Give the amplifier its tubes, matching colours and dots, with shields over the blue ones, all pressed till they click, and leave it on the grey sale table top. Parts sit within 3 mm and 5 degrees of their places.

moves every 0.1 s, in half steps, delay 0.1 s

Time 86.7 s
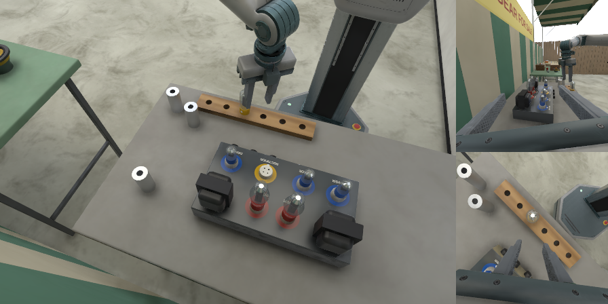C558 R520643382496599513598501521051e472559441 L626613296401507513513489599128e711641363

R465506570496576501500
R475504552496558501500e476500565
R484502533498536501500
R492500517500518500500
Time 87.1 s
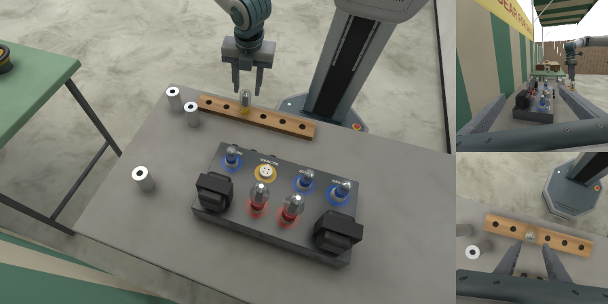C558 R513644395503599510596500473051e465561457 L625613296401507513513489599128e711641363

hold
hold
hold
hold
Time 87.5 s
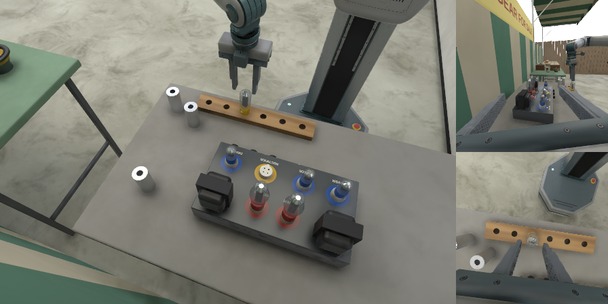C558 R512644397504599510594500465051e464560460 L625613296401507513513489599128e711641363

hold
hold
R502500499
hold
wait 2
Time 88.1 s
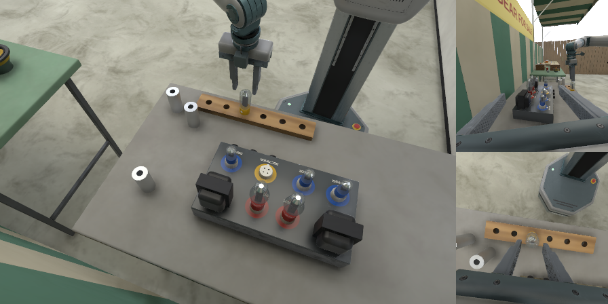C558 R512645397503599510594500466051e464560460 L625613296401507513513489599128e711641363

R499498504500514500500
R499498504500528500500
R499498504500544500500
R499498502498552501500
R497498503498550501500
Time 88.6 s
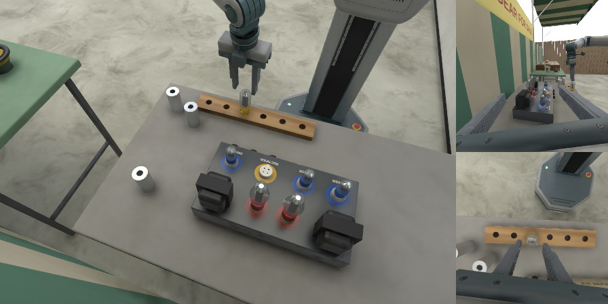C558 R512644397505599509588500453051e464561461 L625613296401507513513489599128e711641363

R497498503500542500500
R499498502500526500500
R501500502
hold
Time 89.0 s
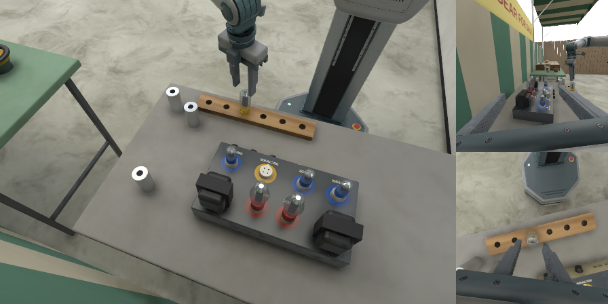C558 R512644397507599508572500431051e463561463 L625613296401507513513489599128e711641363

hold
R501498502500500500500
R501502504
R501518504
R502538506
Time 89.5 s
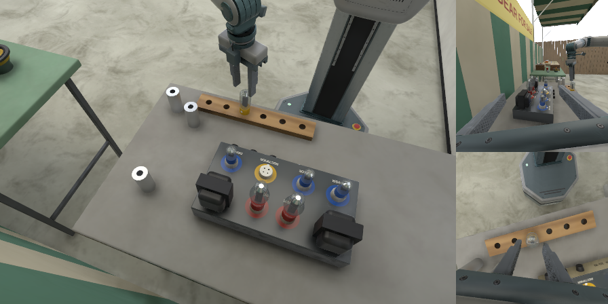C558 R512645397507599507571500430051e463561463 L625613296401507513513489599128e711641363

R504560507e499526490
R505572509e501528487
R506568509e501532487
R506556507e501530489
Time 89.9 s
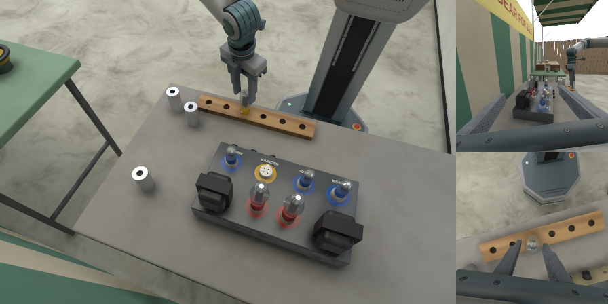C558 R513656398507599508571500430051e463565462 L625613296401507513513489599128e711641363

R504544505
R503534503
R501520502
hold
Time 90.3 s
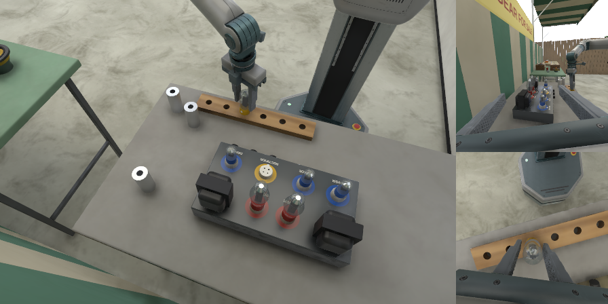C558 R513664399507599508571500430051e463570461 L625613296401507513513489599128e711641363

R501500502
hold
R501498502500500500460
R501498502500500500460
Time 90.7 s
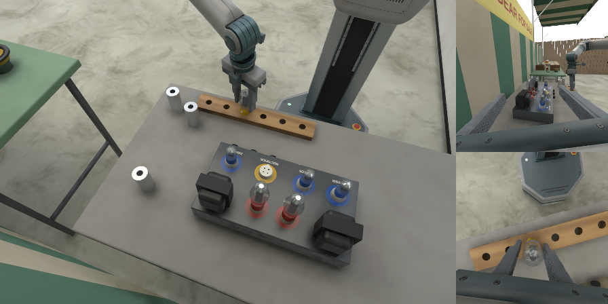C558 R513664399507599508571500430046e463570460 L625613296401507513513489599128e711641363

R501498502500500500463
hold
R501490502
R501478502
R501462502
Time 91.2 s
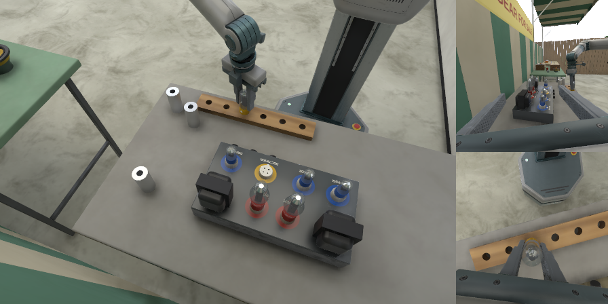C558 R513664399507599508571500430037e463570460 L625613296401507513513489599128e711641363

R501450502
R501446502
R501448502
R501462502
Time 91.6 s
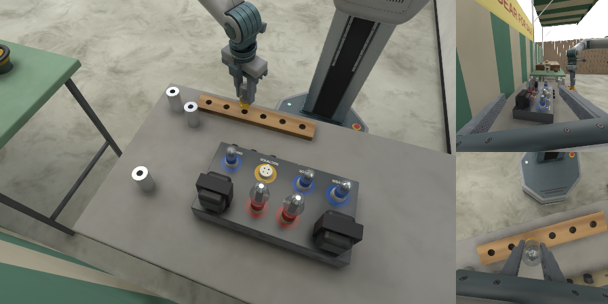C558 R513655399507599507571500430037e463567462 L625613296401507513513489599128e711641363

R501478502
hold
hold
R499498502
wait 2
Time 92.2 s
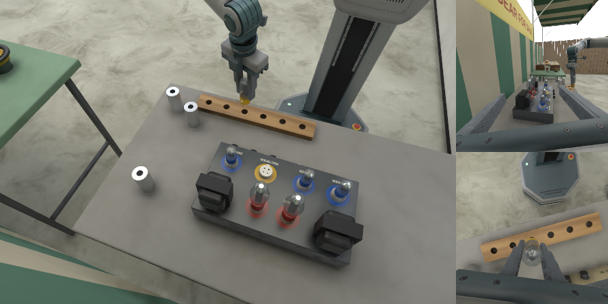C558 R513652399507599508571500430037e463565462 L625613296401507513513489599128e711641363

R502496491500482500500e505492482
R504494478500462500500
R507490459500434500500
R509488448500416500500
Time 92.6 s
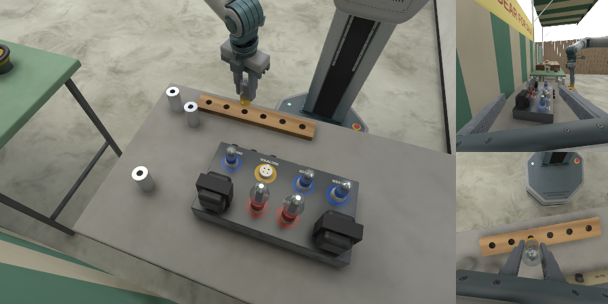C558 R514651396506599509581500441037e463564460 L625613296401507513513489599128e711641363

R510486439498404501500
R510486439498400501500e531492429
R510486437498398499500e532490433
R508484438500398500500
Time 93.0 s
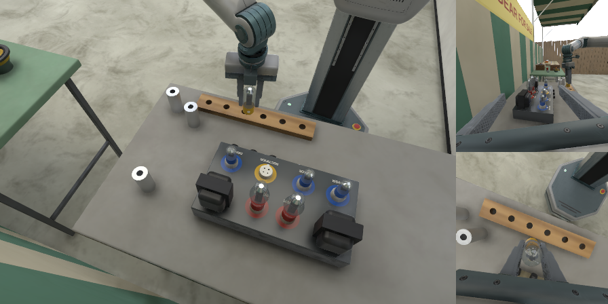C558 R515649385500599510600500495037e468563449 L625613296401507513513489599128e711641363

R507484436500398500500
R509484435498396501500
R509486435498396501500
R509486435498396501500
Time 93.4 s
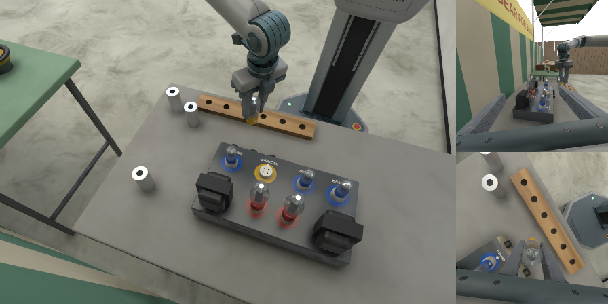C558 R517647373494599509583500556037e473562438 L625613296401507513513489599128e711641363

R511486435500398500500e532496452
R511484433500398500500e532494456
R511484433500396500500e530500459
R511486433500396500500e527504464
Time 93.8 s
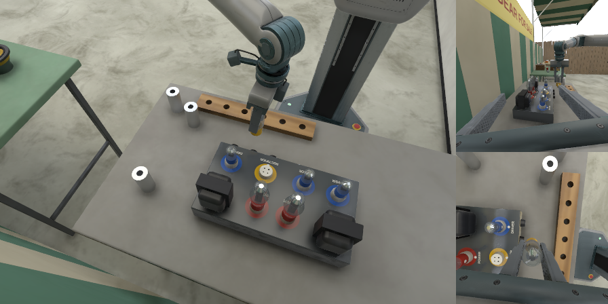C558 R519644361490599504534500594037e479561430 L626613296401507513513489599128e711641363

R511486435500396500500e526506466
R511486435498398501500e526502468
R513486434498396499500
R511484435498396501500
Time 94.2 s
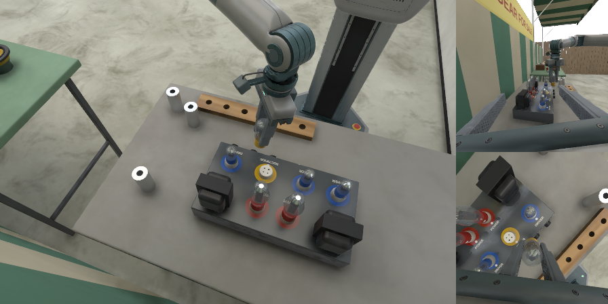C558 R521642349490599498471499596037e484561424 L626613296401507513513489599128e711641363

R512484437500398500500
R512486439500402500500
R512488447500418500500
R508490461498436501500
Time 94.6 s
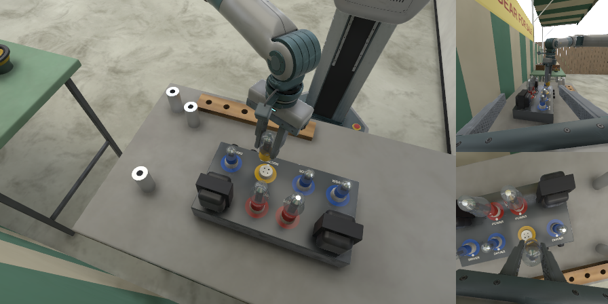C558 R523640337494600493421500561037e488563418 L626613296401507513513489599128e711641363

R504494478498462501500
R500496494498482501500
hold
hold
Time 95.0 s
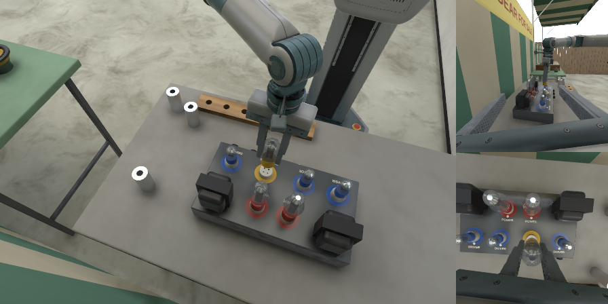C558 R524639333495599491409500542037e490564416 L626613296401507513513489599128e711641363

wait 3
R499496502
hold
hold
R499498504
hold
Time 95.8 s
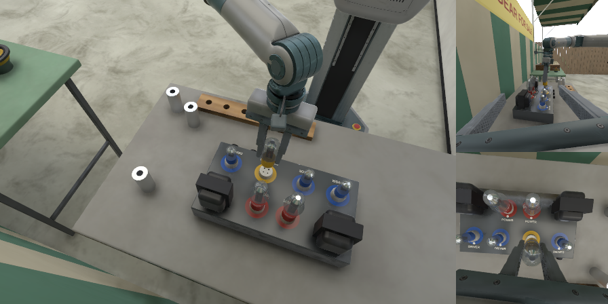C558 R524639333495599491409500542037e490563416 L626613296401507513513489599128e711641363

hold
R499498502
R499508502
R499528502
R499540502
R501538502499502498500
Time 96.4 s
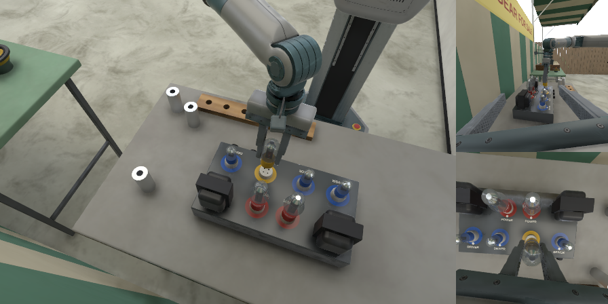C558 R524641333495599491409499542037e490565416 L626613296401507513513489599128e711641363

R501528502
R501522504
R499516502
hold
